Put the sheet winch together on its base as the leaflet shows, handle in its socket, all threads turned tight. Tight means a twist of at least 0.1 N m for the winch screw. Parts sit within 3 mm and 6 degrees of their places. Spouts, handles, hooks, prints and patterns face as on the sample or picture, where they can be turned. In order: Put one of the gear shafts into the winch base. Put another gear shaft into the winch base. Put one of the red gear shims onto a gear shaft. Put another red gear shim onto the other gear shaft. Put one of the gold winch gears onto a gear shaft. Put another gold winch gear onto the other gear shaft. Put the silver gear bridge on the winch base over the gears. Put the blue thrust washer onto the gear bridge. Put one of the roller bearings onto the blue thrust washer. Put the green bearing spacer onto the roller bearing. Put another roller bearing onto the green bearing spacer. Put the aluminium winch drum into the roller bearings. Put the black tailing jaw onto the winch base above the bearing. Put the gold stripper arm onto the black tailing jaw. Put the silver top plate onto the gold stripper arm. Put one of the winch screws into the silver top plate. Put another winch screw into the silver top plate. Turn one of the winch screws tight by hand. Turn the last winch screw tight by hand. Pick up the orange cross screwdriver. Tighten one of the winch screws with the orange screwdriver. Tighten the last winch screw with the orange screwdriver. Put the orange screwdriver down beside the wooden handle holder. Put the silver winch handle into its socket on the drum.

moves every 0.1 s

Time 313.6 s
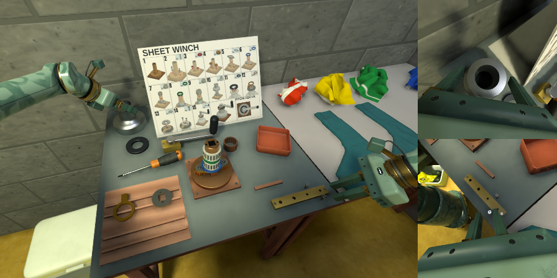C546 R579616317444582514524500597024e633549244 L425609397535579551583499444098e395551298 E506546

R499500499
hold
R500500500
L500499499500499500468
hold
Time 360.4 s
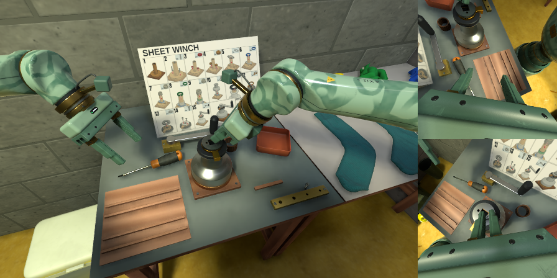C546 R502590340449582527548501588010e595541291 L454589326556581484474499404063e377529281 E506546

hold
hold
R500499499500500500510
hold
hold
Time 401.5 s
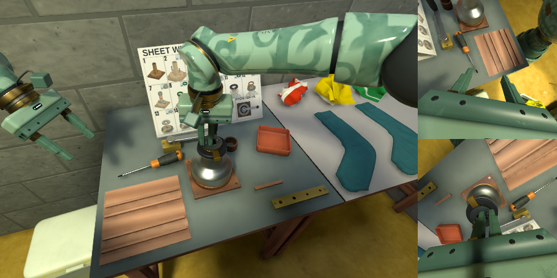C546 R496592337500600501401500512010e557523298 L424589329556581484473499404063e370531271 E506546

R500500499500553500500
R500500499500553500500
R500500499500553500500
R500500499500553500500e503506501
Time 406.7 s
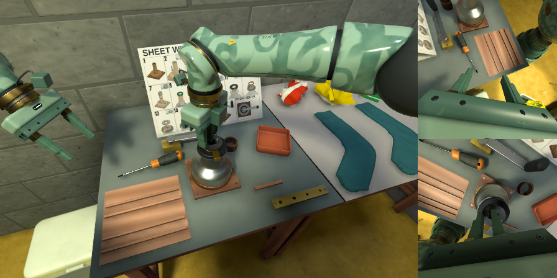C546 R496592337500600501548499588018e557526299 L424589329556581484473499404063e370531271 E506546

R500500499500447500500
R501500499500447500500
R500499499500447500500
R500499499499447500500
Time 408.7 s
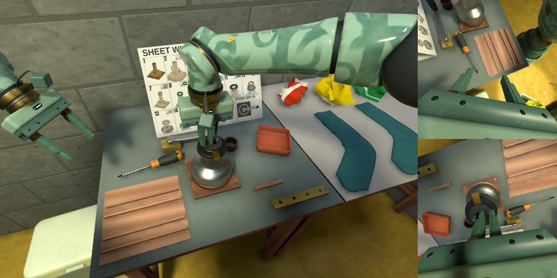C546 R496592337500600501403500477010e556523298 L424589329556581484473499404063e370531271 E506546

R500499499500530500500
R500499499500542500500
R500499499500551500500
R500499499500554500500
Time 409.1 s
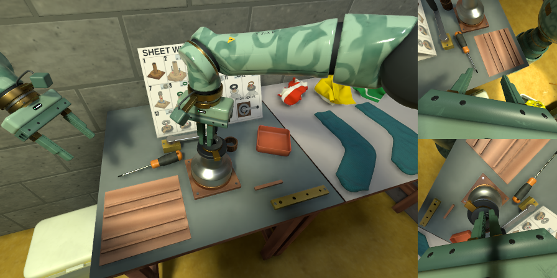C546 R496592337500600501409500542010e556523298 L424589329556581484473499404063e370531271 E506546

R500499499500555500500
R500499499500555500500
R500499499500555500500
R500499499501555500500e503505501
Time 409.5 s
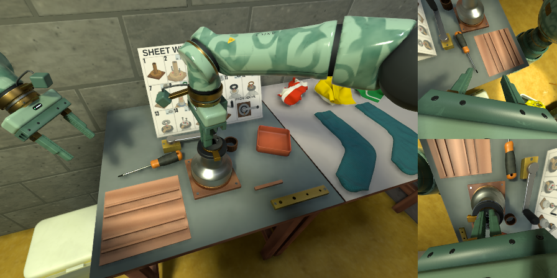C546 R496592337500600501469500595010e557524298 L424589329556581484473499404063e370531271 E506546

R500499499501555500500
R500499499500555500500
R500499498500555500500
R500499498501555500500
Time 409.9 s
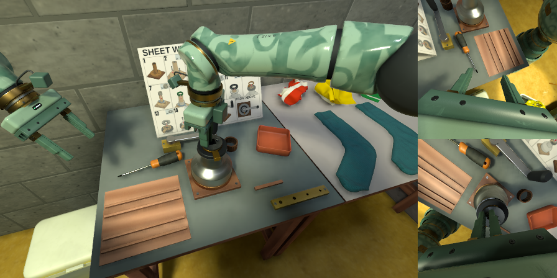C546 R496592337501600501540499592010e557526299 L424589329556581484473499404063e370531271 E506546

R500499498501555500500
R500499498500555500500
R500499498500555500500
R500499498500554500500
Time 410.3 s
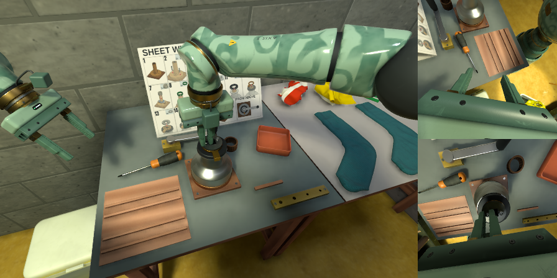C546 R496592337501600501595499532010e558527299 L424589329556581484473499404063e370531270 E506546

R500499498500554500500
R500499498500555500500
R500499498500555501500
R500499498500555501500
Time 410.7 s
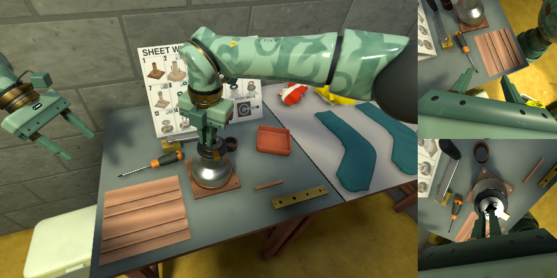C546 R497592337500600501583500444010e558528299 L424589329556581484473499404063e370531271 E506546

R500499498500555500500
R499499498500555500500e501508501
R499499498500555500500
R499499498500555500500
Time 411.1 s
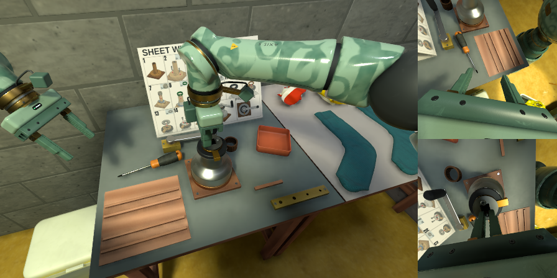C546 R496592337500600501515501401010e559531299 L424589329556581483473499404063e370531270 E506546

R500499498500554500500
R500499498500547501500
R500499498500538501500
R500499498500522500500
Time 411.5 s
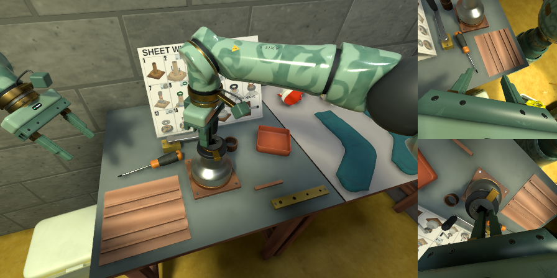C546 R496592337500600501454501411010e559534300 L424589329556581484473499404063e370531270 E506546

hold
R500499498499501500500
hold
R500499498499500500510
hold
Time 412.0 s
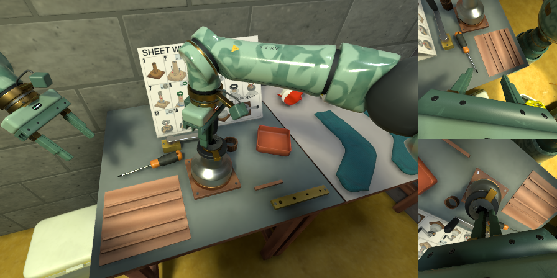C546 R496592337500600501451501413010e559534300 L424589329556581484473499404063e370531271 E506546

hold
hold
R500499500500499500500
R500496500500496500500
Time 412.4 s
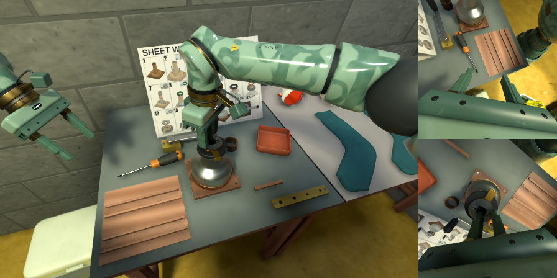C546 R496592337500600500452500412020e559534300 L424589329556581484473499404063e370531271 E506546

R501493499500493500500
R502491499500489500500
R504491501500486501500
R508494502500484501500
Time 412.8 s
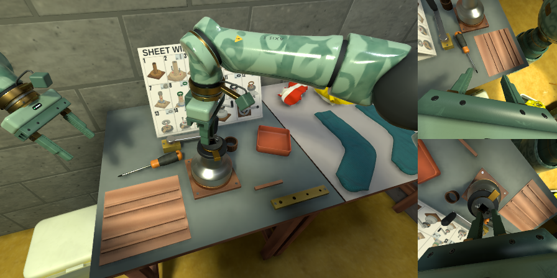C546 R498588337499600500469500405020e560531300 L424589329556581484473499404063e370531271 E506546

R512498503500483500500
R514499503500482500500
R513500503500482500500
R509503502501483500500
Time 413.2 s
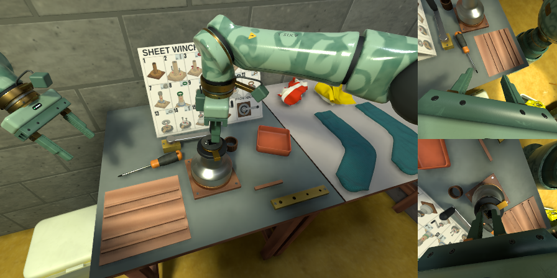C546 R503588339499600500495500400020e564530299 L424589329556581484473499404063e370531271 E506546

R504506500500483500500
R501507499500485500500
R500506500500488500500
R500504500500491500500
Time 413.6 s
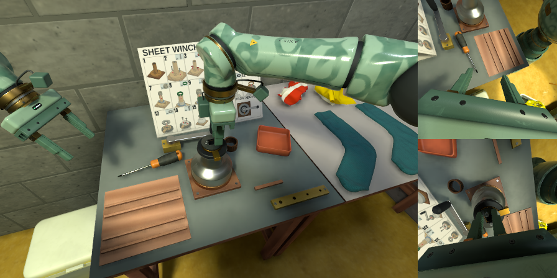C546 R503591339499600500516500401020e565531299 L424589329556581484473499404063e370531271 E506546

R500502499500495500500
R500501499500498500500
hold
hold
hold
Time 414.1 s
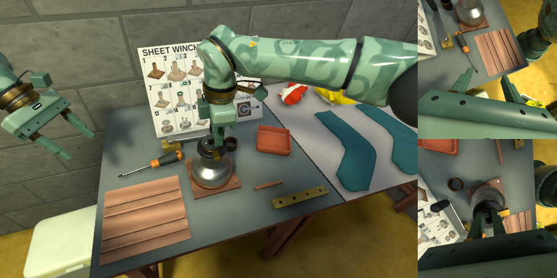C546 R503592339499600500519500402020e565531299 L424589329556581484473499404063e370531271 E506546

R500499499501486500500
R500499499501471500500
R501499500500459500500
R500499500500452500500
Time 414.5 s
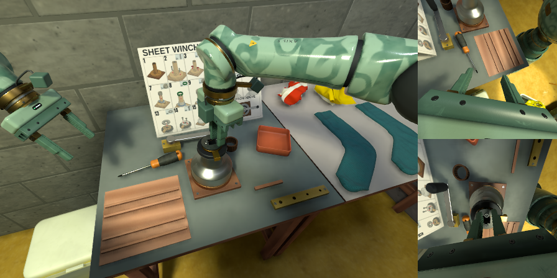C546 R504592339499600501562501421020e565530299 L424589329556581484473499404063e370531271 E506546

R500500499500449500500
R500500499500448500500
R500499500500448500500
R500499500500448500500
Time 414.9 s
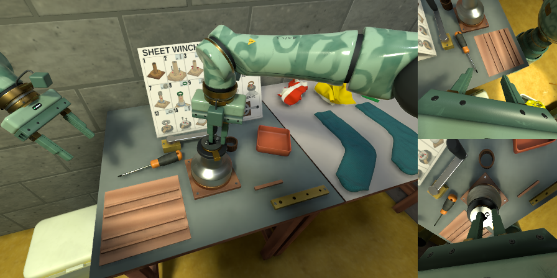C546 R503592339500600500599500487020e564528299 L424589329556581484473499404063e370531271 E506546

R500499499500449500500
R500499499500449500500
R500499500501448500500
R500499500500448501500
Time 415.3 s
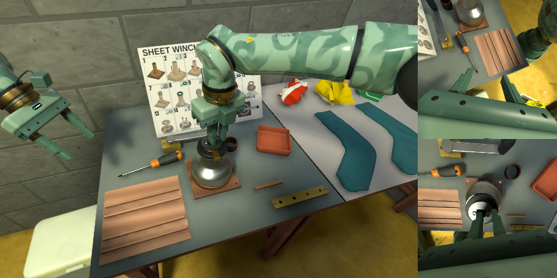C546 R503592339500600501580500561020e563526299 L424589329556581484473499404063e370531271 E506546

R501500499500448500500
R501500500500448500500
R500499499500448500500
R500499499500449500500
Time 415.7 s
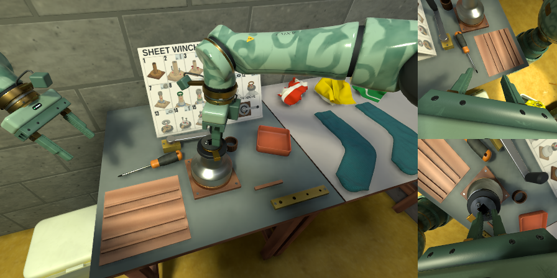C546 R503592339500600501514499599020e563524298 L424589329556581484473499404063e370531271 E506546

R500499500500449500500
R500499500500448500500
R500500499500448501500
R500500499500448500500
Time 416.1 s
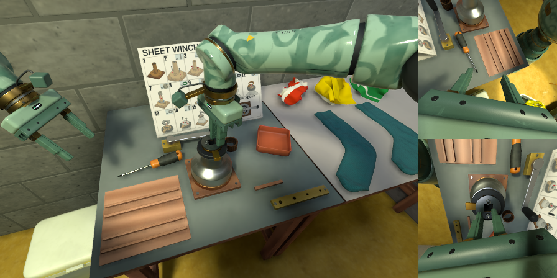C546 R503592339499600501441499580020e563523298 L424589329556581484473499404063e370531271 E506546

R501499499500449500500
R500499500500449500500
R500500500500448500500
R500500500500449500500
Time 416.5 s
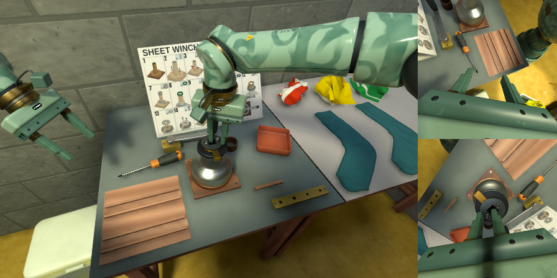C546 R503592339500600501401500516020e562523298 L424589329556581484473499404063e370531271 E506546

R500499499500456500500
R500499499500465500500
R500499499500480500500
R500499499500493500500
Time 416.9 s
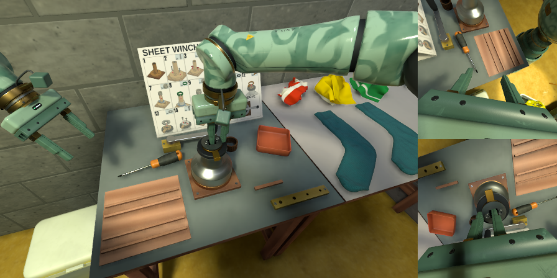C546 R503592339500600501404500474020e562522298 L424589329556581484473499404063e370531271 E506546

hold
R500500500500500500480
hold
hold
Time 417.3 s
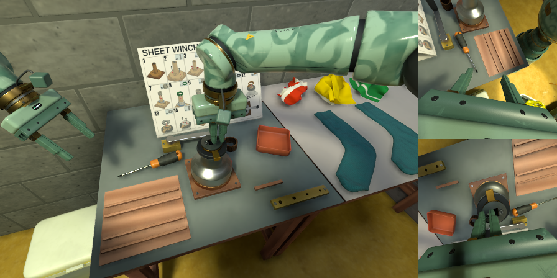C546 R503592339500600501404500473010e562522298 L424589329556581484473499404063e370531271 E506546

hold
R500500499500503500500
R500500499500515500500
R500500499500529500500
